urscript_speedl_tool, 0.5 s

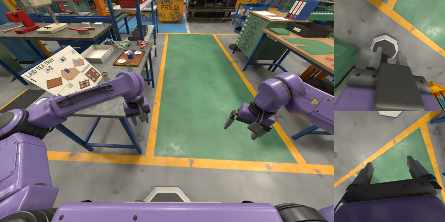R 300 401 233, 0 100 0, -89 0 46, 94. L -120 430 299, 0 100 0, 95 0 30, 43. Base. Head 0 50. Camera 1392, 0 77 64, 100 0 0

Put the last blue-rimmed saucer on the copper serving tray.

speedl(in_tool([-0.001, 0.002, 0.000, 0.00, 0.00, -0.02]), a=5) # right
rq_move(0) # right
speedl(in_tool([0.001, -0.002, 0.000, 0.00, 0.00, -0.02]), a=5) # left
rq_move(139) # left
set_base([0.000, 0.000, 0.388])
set_head([0.00, 0.00])
